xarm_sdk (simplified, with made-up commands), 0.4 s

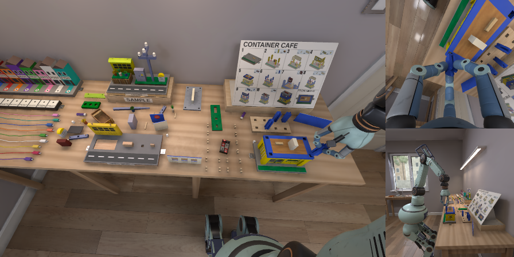R 310 -223 946, 3 -1 -100, 100 0 3, 14, tips 0 -12 145, 15 8 146, -14 7 146. Base. Camera 45 213 1448, 54 2 -84, 4 -100 0
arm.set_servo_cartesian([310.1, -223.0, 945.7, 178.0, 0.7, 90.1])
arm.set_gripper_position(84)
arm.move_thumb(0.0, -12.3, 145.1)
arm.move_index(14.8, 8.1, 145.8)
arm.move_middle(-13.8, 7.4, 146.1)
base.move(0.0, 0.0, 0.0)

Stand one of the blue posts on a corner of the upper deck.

arm.set_servo_cartesian([310.0, -224.2, 937.0, 176.7, 0.8, 90.3])
arm.set_gripper_position(3)
arm.move_thumb(0.0, -9.1, 143.7)
arm.move_index(-0.2, 5.1, 138.8)
arm.move_middle(1.1, 4.4, 139.1)
base.move(0.1, -0.1, 0.0)
